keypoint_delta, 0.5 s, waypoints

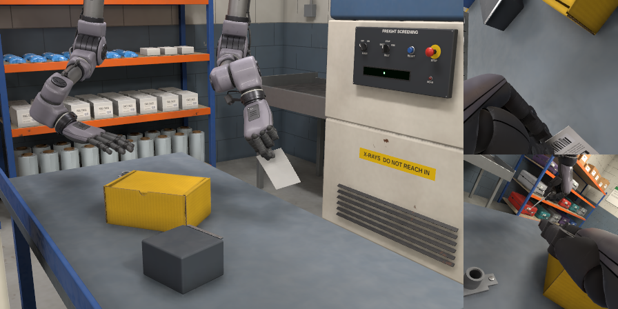R -363 412 1476, 32 95 -3, 89 -31 -34, 29, tips 55 104 75, 30 143 97, 5 153 102, -20 145 98, -44 122 85. L 94 363 1377, 49 85 18, 26 -34 91, 0, tips 15 -41 124, 21 -51 126, 5 -52 124, -12 -43 56, -28 -41 51. Base. Camera 505, 0 26 97, 100 1 0

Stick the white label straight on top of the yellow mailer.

R506490467488502496496501491t500500500i500501500m500500500r500500500l500500500 L500475438383500579396506580t502485494i499510496m500504498r500500501l500501501 B500500500
